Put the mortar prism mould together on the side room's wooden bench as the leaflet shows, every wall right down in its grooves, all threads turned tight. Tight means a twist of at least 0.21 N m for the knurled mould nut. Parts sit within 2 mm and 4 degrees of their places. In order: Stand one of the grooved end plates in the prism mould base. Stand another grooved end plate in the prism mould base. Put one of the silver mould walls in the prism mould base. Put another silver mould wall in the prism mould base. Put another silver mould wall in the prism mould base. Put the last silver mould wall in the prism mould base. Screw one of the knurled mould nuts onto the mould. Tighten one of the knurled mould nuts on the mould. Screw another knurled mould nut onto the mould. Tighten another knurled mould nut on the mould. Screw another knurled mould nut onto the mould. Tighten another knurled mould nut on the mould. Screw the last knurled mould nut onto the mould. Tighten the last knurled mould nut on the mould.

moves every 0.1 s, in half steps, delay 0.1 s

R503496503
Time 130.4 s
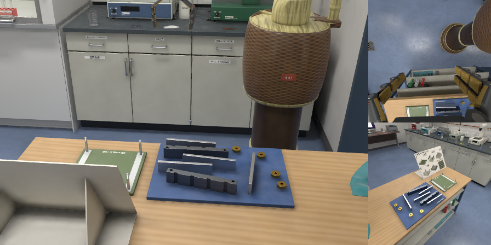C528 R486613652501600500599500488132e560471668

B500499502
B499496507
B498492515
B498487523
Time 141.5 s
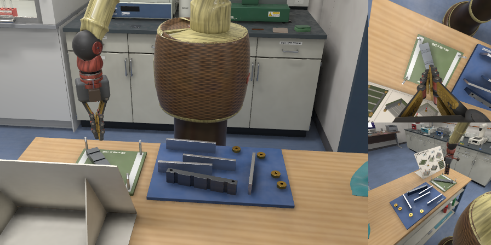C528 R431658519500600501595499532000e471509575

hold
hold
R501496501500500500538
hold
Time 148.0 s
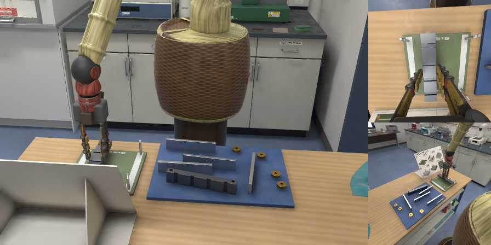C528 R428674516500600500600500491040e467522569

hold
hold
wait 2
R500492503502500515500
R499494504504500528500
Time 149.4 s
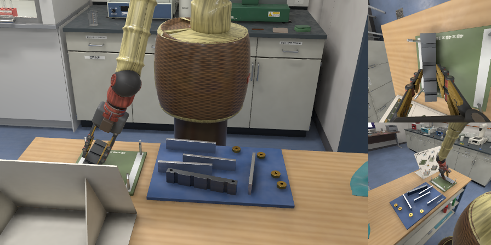C528 R426676516452587505587548491040e486529565

R499494501503498535500
R499492501503500535500
R499492504505500537500
R500494503503500535500
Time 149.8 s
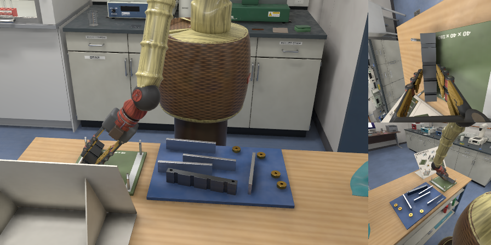C528 R425677516429570507570571494040e493538562

R497498503503500524500
R493500502
R492498503
R493496505
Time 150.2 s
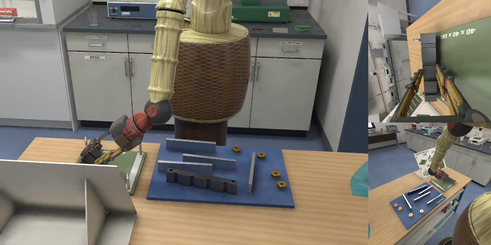C528 R424679516423563508563577495040e494544561

hold
R497498503500500503510
R499496501500500503506
hold
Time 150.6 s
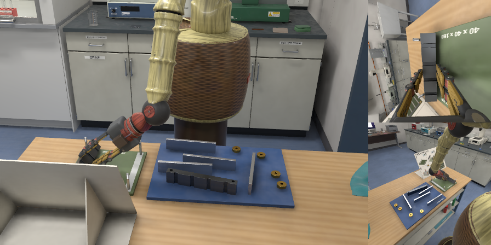C528 R423679516423563508563577495040e493545561

hold
hold
hold
hold
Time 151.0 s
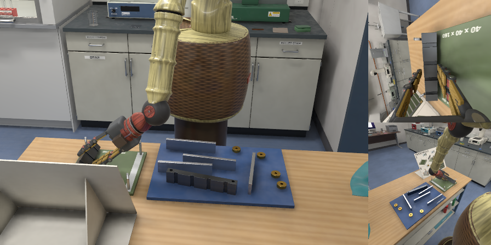C528 R423679516422563508562578495046e494545561

R502500504
hold
hold
hold
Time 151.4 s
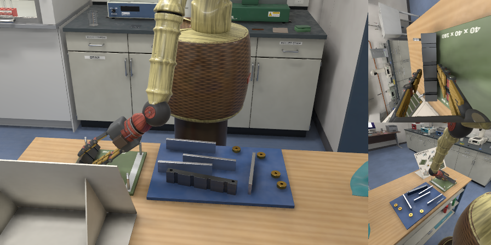C528 R423679516422562508562578495046e494545560

hold
hold
R499498504
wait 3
R497496503498500490500
R495496503497500479500
R492496503496500472500
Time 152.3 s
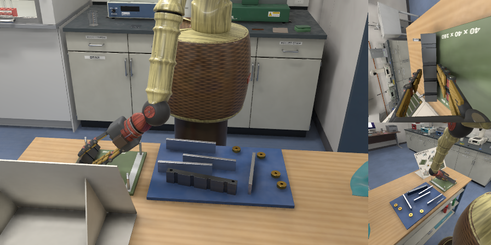C528 R422679516427568508568573494046e491542562

R493498502497500470500
R493498502497500470500
R493498502497500473500
R496500502497500473500
